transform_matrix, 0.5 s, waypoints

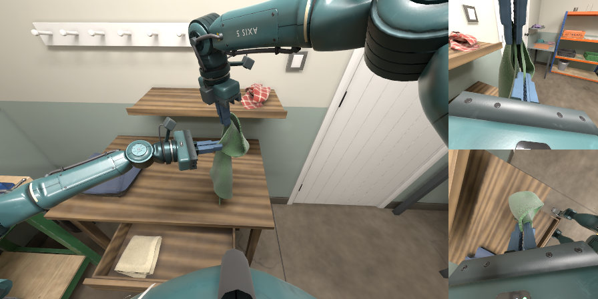R 533 23 1192, 12 -16 -98, -76 -65 1, 6. L 503 45 1121, 39 -91 -13, -91 -36 -20, 3. Base. Head 3 40. Camera 114 4 1435, 76 4 -64, 5 -100 0
right matrix: 0.634 -0.764 0.121 0.533 -0.747 -0.645 -0.159 0.023 0.200 0.010 -0.980 1.192; gripper: 0.006
left matrix: -0.134 -0.913 0.386 0.503 -0.196 -0.357 -0.913 0.045 0.972 -0.198 -0.131 1.121; gripper: 0.003
base: 0.000 0.000 0.000
head: 0.052 0.700

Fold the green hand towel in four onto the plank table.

right matrix: 0.633 -0.764 0.124 0.534 -0.746 -0.645 -0.164 0.022 0.205 0.011 -0.979 1.194; gripper: 0.007
left matrix: -0.131 -0.914 0.385 0.502 -0.199 -0.356 -0.913 0.044 0.971 -0.196 -0.135 1.106; gripper: 0.000
